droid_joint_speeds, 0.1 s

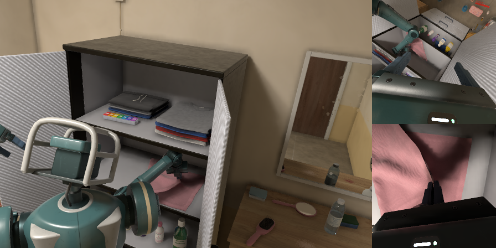R joints 57 -7 58 103 136 96 -50, 459 -528 898, 35 -32 -88, -41 -90 16, 3. L joints 130 63 -86 104 -41 88 -160, 363 187 1213, 11 -62 -78, 61 66 -44, 110. Torso joints 327. Camera -732 6 1799, 83 -38 -41, -38 -92 8

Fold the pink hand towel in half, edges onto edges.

[-0.06, -0.28, 0.21, 1.04, 0.04, 0.23, 0.05, 1.00, 0.00, 0.01, 0.00, 0.00, 0.00, 0.00, 0.00, 0.00, 0.000]
